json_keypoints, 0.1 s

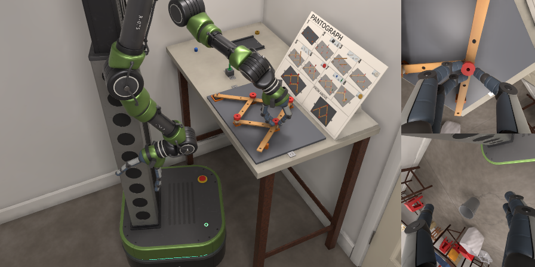R -81 -238 718, -52 -11 -85, 85 -6 -52, 126, tips 0 -75 146, 12 74 147, -12 74 147. L 414 -133 855, 9 4 -100, 90 -44 6, 12, tips 0 17 145, 12 -17 146, -12 -6 145. Base. Camera 125 -1244 1869, 2 73 -69, 100 -6 -4
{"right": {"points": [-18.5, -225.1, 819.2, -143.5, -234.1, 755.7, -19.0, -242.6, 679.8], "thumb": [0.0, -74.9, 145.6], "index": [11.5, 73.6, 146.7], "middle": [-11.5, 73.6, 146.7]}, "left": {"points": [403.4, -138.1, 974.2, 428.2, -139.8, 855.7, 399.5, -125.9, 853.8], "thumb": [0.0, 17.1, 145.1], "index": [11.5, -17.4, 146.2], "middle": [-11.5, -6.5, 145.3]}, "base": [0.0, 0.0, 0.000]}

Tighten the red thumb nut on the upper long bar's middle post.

{"right": {"points": [-18.6, -225.0, 819.1, -143.6, -234.1, 755.7, -19.1, -242.7, 679.8]}, "left": {"points": [401.7, -136.6, 975.6, 420.9, -139.5, 856.7, 406.4, -125.7, 855.7], "thumb": [0.0, 6.9, 141.4], "index": [11.5, -8.8, 143.5], "middle": [-11.5, -5.2, 145.0]}, "base": [0.1, 0.0, 0.000]}
